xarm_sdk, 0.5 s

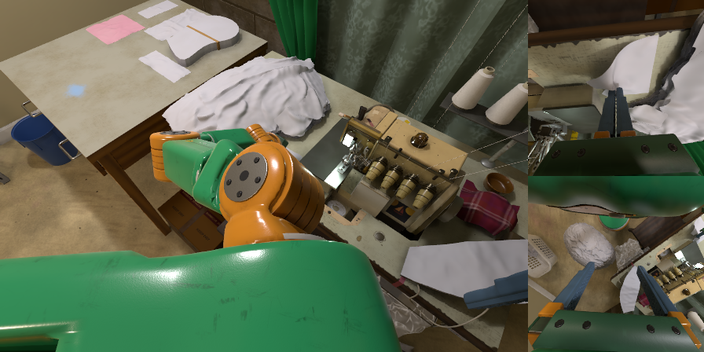R 224 47 1186, 0 0 -100, 0 100 0, 80. L 152 528 787, 37 38 -85, -71 71 1, 2. Camera 56 74 1398, 4 55 -83, 100 -7 0
right.set_servo_cartesian([224.0, 46.6, 1185.9, -179.8, -0.2, -180.0])
right.set_gripper_position(850)
left.set_servo_cartesian([152.2, 528.5, 786.9, 179.6, 32.1, -135.2])
left.set_gripper_position(19)

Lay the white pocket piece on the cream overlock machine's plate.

right.set_servo_cartesian([223.3, 45.6, 1186.3, -179.9, -0.1, -180.0])
left.set_servo_cartesian([185.3, 548.1, 859.7, 180.0, 37.1, -140.9])
left.set_gripper_position(5)
